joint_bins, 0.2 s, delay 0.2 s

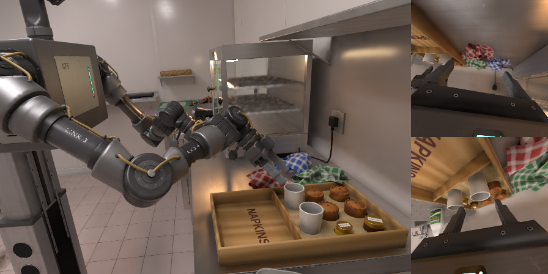R joints 50 9 -47 80 -18 -89 80, 717 -136 125, 65 -27 -71, 38 92 0, 67. L joints 28 20 -53 123 15 -87 30, 543 85 137, 75 -17 -64, 25 97 3, 110. Torso joints 855. Base. Camera 507 -785 456, 0 95 -30, 100 -2 -7

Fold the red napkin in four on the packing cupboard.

128 128 128 128 128 128 128 156 117 122 135 126 149 113 102 255 129 128 128 128
